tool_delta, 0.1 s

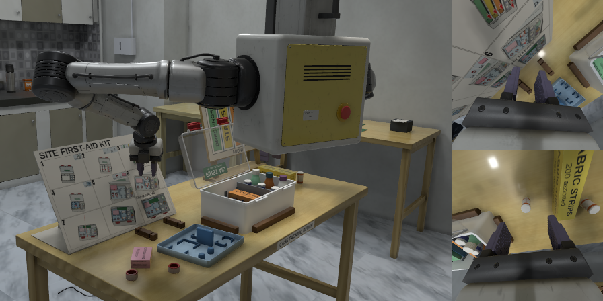R 191 450 1818, 0 100 -1, 66 1 75, 68. L -233 409 1428, 1 94 34, 100 0 -2, 30. Base. Camera 588, 1 23 97, 100 -3 0

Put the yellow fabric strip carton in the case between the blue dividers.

R517549518499501500500 L500500500 B500500500
